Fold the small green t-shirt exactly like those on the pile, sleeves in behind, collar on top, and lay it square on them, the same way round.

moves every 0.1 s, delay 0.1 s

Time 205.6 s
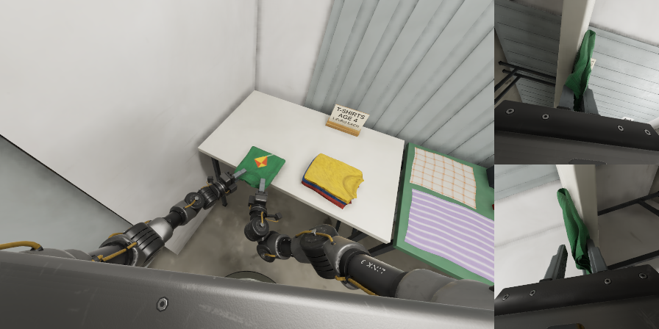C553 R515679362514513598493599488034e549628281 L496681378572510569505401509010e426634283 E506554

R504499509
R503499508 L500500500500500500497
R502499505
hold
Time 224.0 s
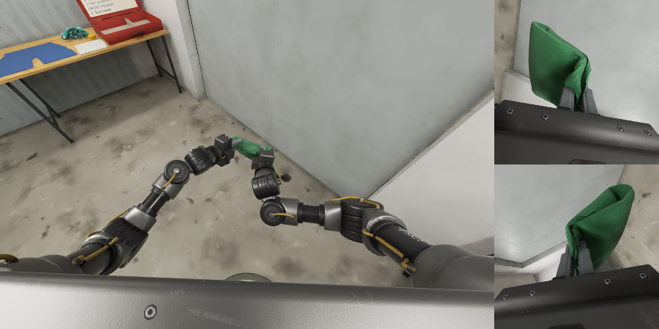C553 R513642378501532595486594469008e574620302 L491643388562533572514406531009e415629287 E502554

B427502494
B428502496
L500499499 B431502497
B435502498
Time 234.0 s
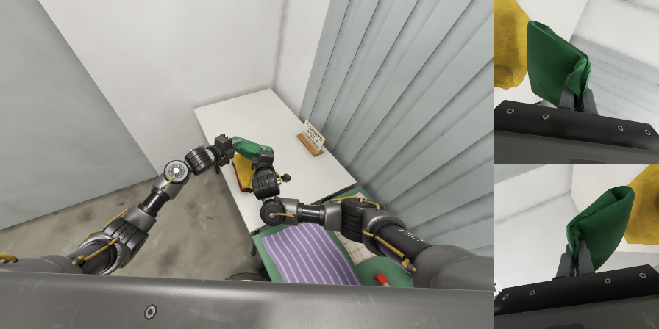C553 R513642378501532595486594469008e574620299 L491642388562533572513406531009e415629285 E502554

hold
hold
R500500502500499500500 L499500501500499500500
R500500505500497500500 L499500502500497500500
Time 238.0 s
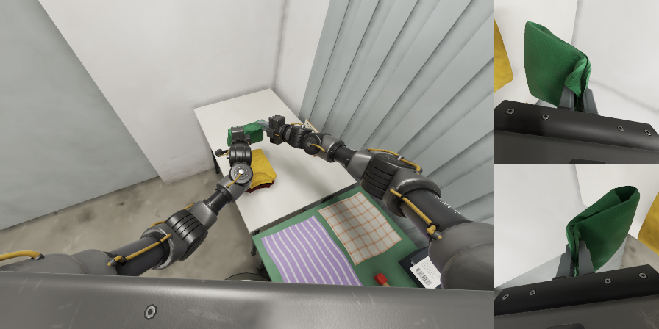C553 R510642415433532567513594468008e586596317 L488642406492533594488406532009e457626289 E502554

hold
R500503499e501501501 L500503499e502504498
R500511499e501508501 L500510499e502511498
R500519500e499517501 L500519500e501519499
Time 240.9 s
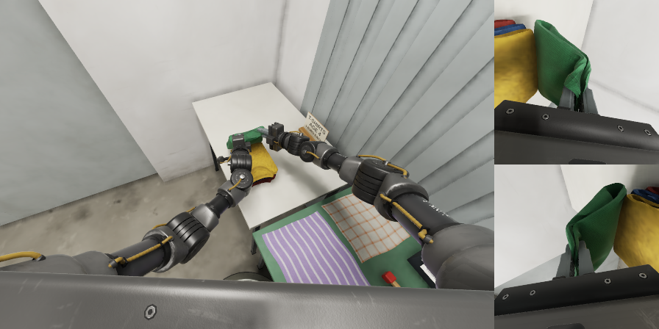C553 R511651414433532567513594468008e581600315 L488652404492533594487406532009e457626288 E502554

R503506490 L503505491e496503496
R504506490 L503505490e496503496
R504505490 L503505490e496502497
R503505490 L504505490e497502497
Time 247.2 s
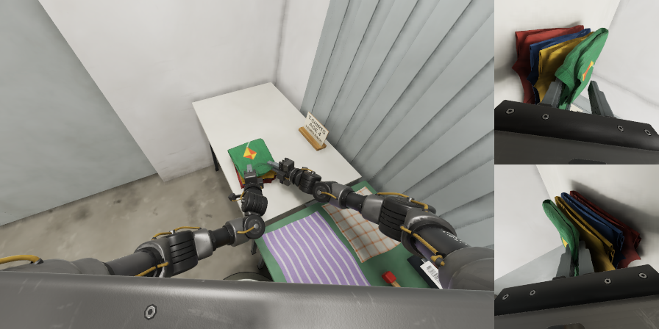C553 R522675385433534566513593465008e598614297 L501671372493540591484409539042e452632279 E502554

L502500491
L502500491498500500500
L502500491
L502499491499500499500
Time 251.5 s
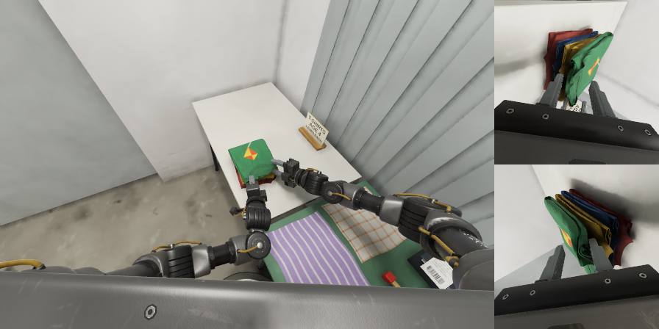C553 R526671378434539564516591461043e609610294 L504670357494545589483412543045e451636271 E502554

R505500492498500500500
R505499493498500499500
R505500492
R505499492
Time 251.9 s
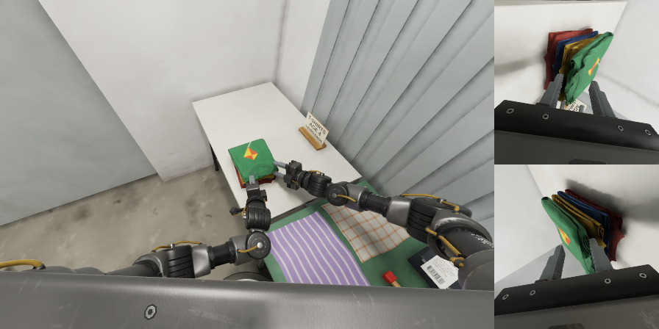C553 R528670375435542563516589458043e612608294 L504669357494545589483412543045e451636271 E502554

R505500492499500500500
R506500493498500499500
R505499493
R505498493
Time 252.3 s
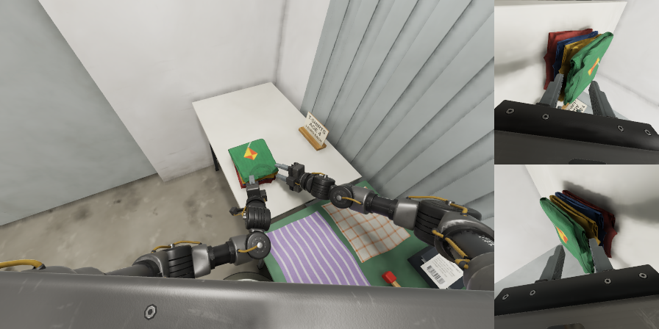C553 R531670372435543562517588456043e615607292 L504669357494545589483412543045e451636271 E502554

R505499492
R505498492
R505498493
R505497493
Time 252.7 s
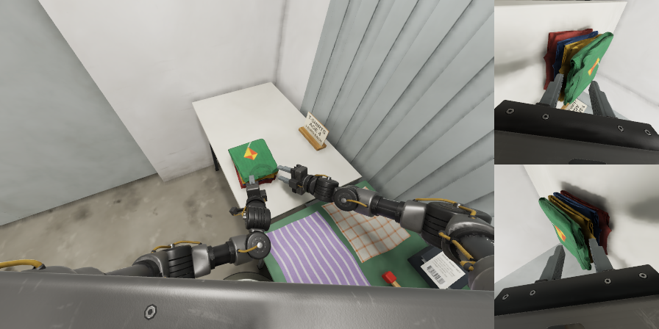C553 R533670369435544562517588456043e618606290 L504669357494545589483412543045e451636271 E502554

R505498495
R503498496
R501499498
hold
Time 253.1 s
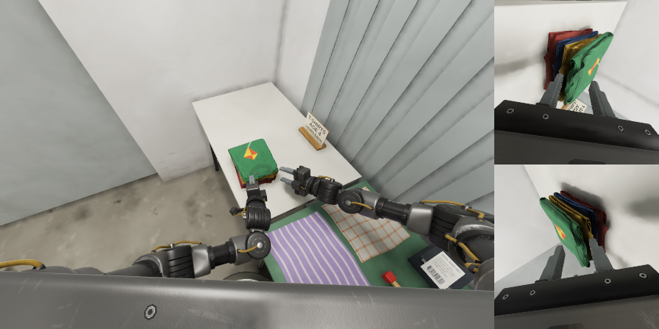C553 R535669367435544562517588456043e621606288 L504669357494545589483412543045e451636271 E502554

hold
R502495498501500501510 L499496496500502500507
R504489497501500501527 L497490492500504500524
R508483495502500501500 L493485488501507500500e478506490
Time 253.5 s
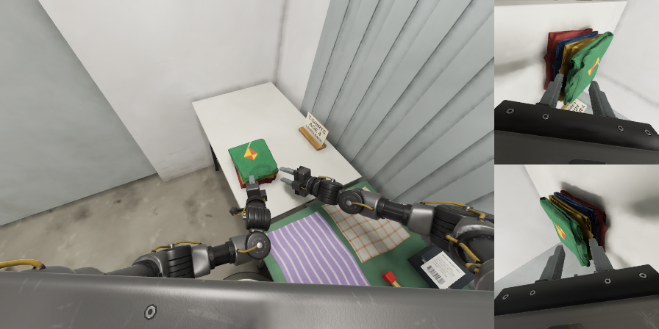C553 R535668366435543562517588456044e621605287 L504669356495545589483412544050e451636271 E502554

R509479495503500501520 L490481486501508500513e473507485
R509478496 L487479487502509500500e469506488
R507477499502499501507 L486479489502509500507
R507478501502499501500 L485480491502509500500
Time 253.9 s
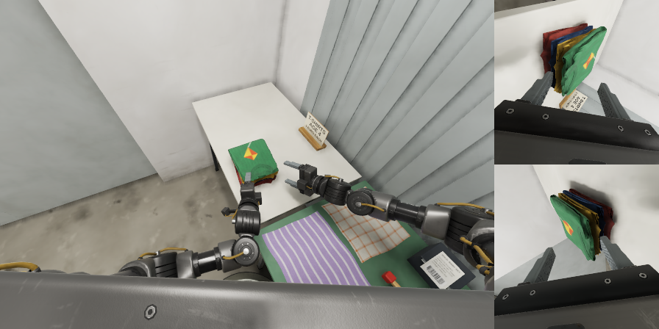C553 R539661365434541564516590459078e627602285 L500662351504544590488411544078e441638267 E502554

R507479500502500501507 L485480491502509500507
R507479500502500500500 L484480491502509500500
R507479500502500500507 L484480490501509500507
R507479501502500501500 L483480490502509500500
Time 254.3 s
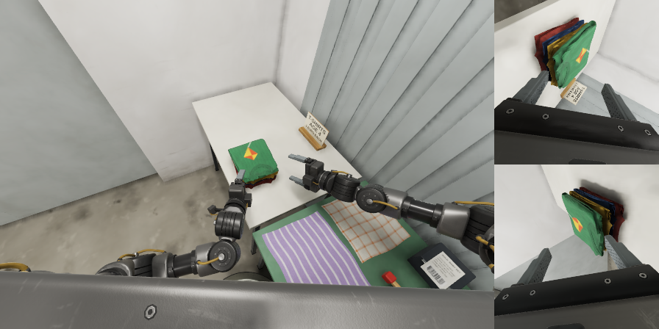C553 R542652365434538565515591461092e631597284 L494653347516542589494410543092e426638265 E502554

R506480501502500501507 L483480491502509500508
R506479502 L482480491502509500500
R506481502501500501504 L482481490501509500503
R505484502501500501500 L484485491501508500500
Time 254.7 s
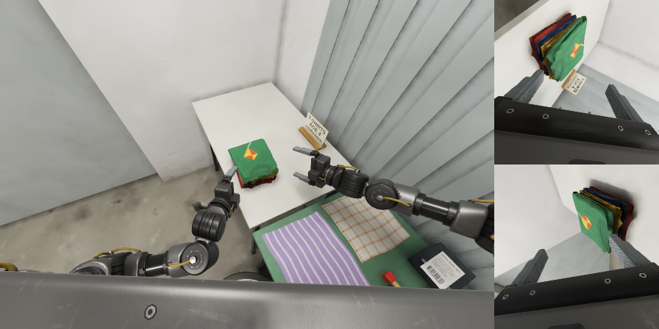C553 R544643365434536565515592464106e635593283 L487645343527540587499409542107e410635266 E502554

R503489501 L489489494501505500500
R502493501501500500500 L495495497501503500500e486493505
L498498499
hold
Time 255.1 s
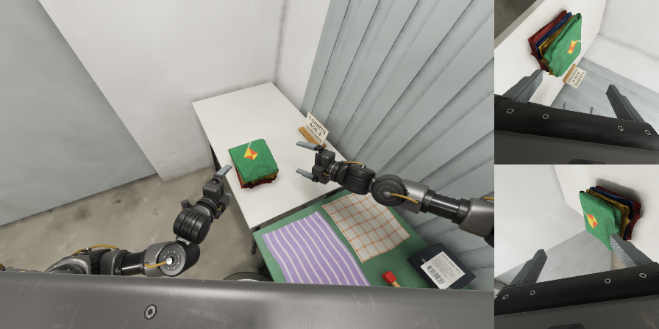C553 R546638366433535566514593465110e637591282 L482640340534539585503409541110e399631267 E502554

hold
L500500500
hold
hold
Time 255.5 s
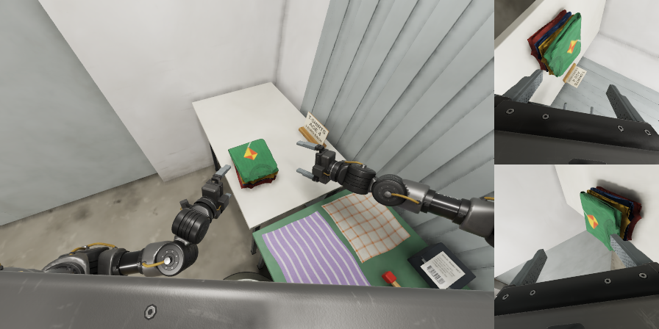C553 R546638366433535566514593465110e637590282 L482640340535539585503409541110e398630268 E502554

hold
hold
hold
hold
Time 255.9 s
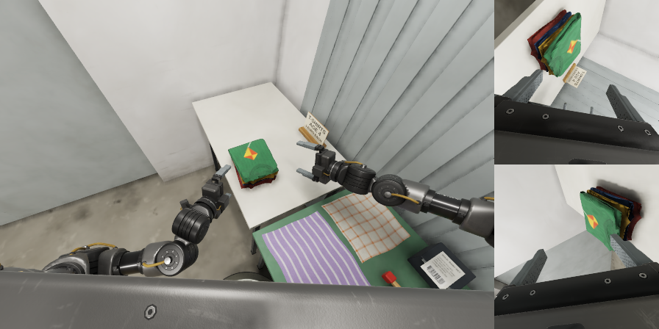C553 R546638366433535566514593465110e637591282 L482640340535539585503409541110e398630268 E502554

hold
hold
hold
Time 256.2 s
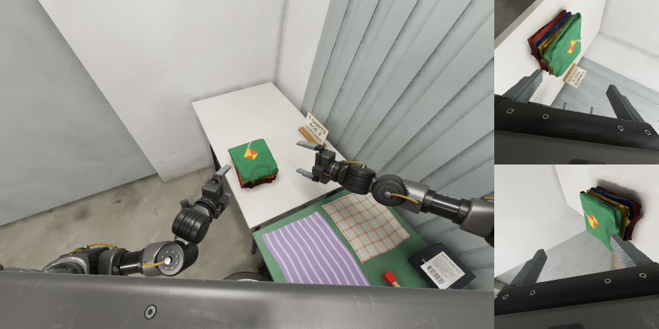C553 R546638366433535566514593465110e637591282 L482640340535539585503409541110e398630268 E502554

hold
hold
hold
hold
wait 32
done
